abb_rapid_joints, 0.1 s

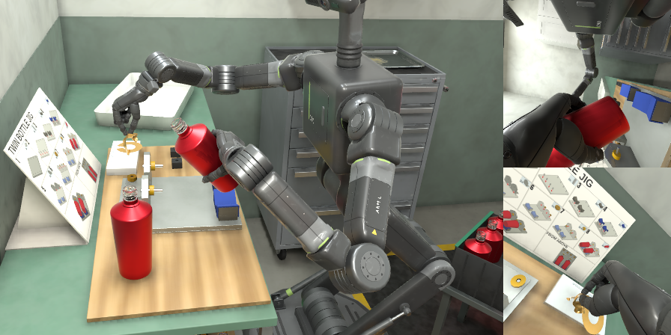R joints 69 43 -52 95 46 -84 44, 595 -251 137, 0 0 -100, 100 -8 1, 0, tips 15 39 124, 16 53 126, 6 44 72, -10 41 64, -21 39 58. L joints 27 46 -2 122 114 -72 -81, 394 151 220, 50 -60 -63, 43 80 -42, 69, tips 16 -1 124, 21 -86 125, 4 -85 126, -12 -86 122, -28 -92 108. Torso joints 248. Base. Camera 554 1194 762, -21 -86 -46, -98 21 5
T_ROB_R: MoveAbsJ [69.5,43.4,-52.0,95.2,46.2,-84.0,43.6], vmax, fine, tool0;
T_ROB_R: g_MoveTo 0.0;
T_ROB_R: Set_thumb [15.4,38.7,124.1];
T_ROB_R: Set_index [16.4,52.8,125.5];
T_ROB_R: Set_middle [6.4,43.5,72.1];
T_ROB_R: Set_ring [-9.7,40.9,63.7];
T_ROB_R: Set_little [-21.0,38.9,58.2];
T_ROB_L: MoveAbsJ [27.2,45.6,-1.9,121.7,113.5,-72.2,-80.7], vmax, fine, tool0;
T_ROB_L: g_MoveTo 69.1;
T_ROB_L: Set_thumb [16.0,-1.4,124.4];
T_ROB_L: Set_index [21.0,-85.6,125.3];
T_ROB_L: Set_middle [4.5,-85.4,125.7];
T_ROB_L: Set_ring [-11.7,-85.6,121.9];
T_ROB_L: Set_little [-27.7,-92.1,107.5];
Set_torso [248.3];
Set_base [0.0,0.0,0.0];

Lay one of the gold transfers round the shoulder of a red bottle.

T_ROB_R: Set_thumb [15.5,39.2,123.7];
T_ROB_R: Set_index [16.5,51.9,125.2];
T_ROB_R: Set_middle [6.4,43.5,72.2];
T_ROB_R: Set_ring [-9.8,41.0,63.6];
T_ROB_R: Set_little [-20.7,38.9,58.3];
T_ROB_L: MoveAbsJ [16.8,46.4,5.4,125.6,110.0,-70.6,-90.4], vmax, fine, tool0;
T_ROB_L: g_MoveTo 54.4;
T_ROB_L: Set_thumb [15.0,-61.3,109.4];
T_ROB_L: Set_index [21.3,-56.6,120.3];
T_ROB_L: Set_middle [4.9,-70.2,123.4];
T_ROB_L: Set_ring [-11.2,-77.4,121.1];
T_ROB_L: Set_little [-27.7,-90.1,107.8];
